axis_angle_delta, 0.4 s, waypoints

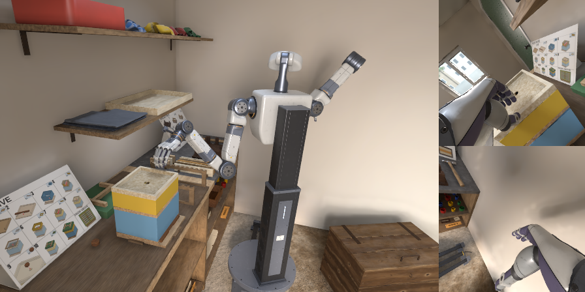R 412 -470 347, 0 0 -100, 100 0 0, 96, tips 15 -12 123, 21 106 124, 4 106 125, -13 107 122, -28 104 102. L -104 653 287, -30 27 -92, 67 -62 -40, 23, tips 15 -27 124, 21 -66 126, 4 -66 125, -13 -66 122, -28 -68 109. Base. Camera -1268 705 835, 90 -26 -36, -26 -97 5

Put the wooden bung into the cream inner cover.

right position: 0.0 0.0 0.0
left position: -7.0 0.0 7.0; gripper: 2.3; thumb: 0.0 0.0 0.0; index: 0.0 0.0 0.0; middle: 0.0 0.0 0.0; ring: 0.0 0.0 0.0; little: 0.0 0.0 0.0
base: 0.0 0.0 0.0
